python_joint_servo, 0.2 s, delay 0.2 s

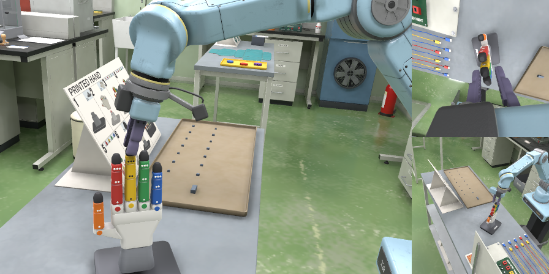R joints -5 35 11 71 -22 71 -35, 675 136 1163, 21 13 -97, 49 -87 -1, 24. Torso joints 583. Base. Camera 458 721 1430, 15 -92 -37, -98 -19 7
arm.servo_j([-0.083, 0.619, 0.191, 1.247, -0.376, 1.237, -0.609])
arm.gripper.move(0.024)
torso.move(0.583)
base.move(0.000, 0.000, 0.000)

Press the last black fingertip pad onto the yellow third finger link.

arm.servo_j([-0.086, 0.610, 0.191, 1.252, -0.377, 1.240, -0.606])
arm.gripper.move(0.039)
